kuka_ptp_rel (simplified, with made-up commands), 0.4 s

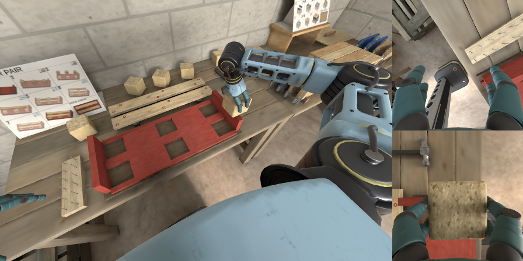R joints 80 72 -83 109 -111 100 35, 444 -408 152, 1 -35 -94, -100 -1 0, 83, tips 19 -50 131, 19 50 132, -19 50 132, -19 -49 131. L joints 111 96 -112 130 -92 91 1, 339 364 159, -1 0 -100, 84 -54 0, 112, tips 19 66 131, 19 -66 131, -19 -66 131, -19 66 131. Torso joints 710. Base. Head -28 55. Camera 117 -34 587, 50 -27 -82, -47 -88 0

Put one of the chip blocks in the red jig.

R: PTP_REL {A1 -4.03, A2 -5.92, A3 -1.44, A4 2.14, A5 -2.09, A6 -0.63, A7 9.32}
R: GRIP(68.4)
L: PTP_REL {A1 0.01, A2 -0.04, A3 0.02, A4 0.06, A5 0.01, A6 0.03, A7 0.09}
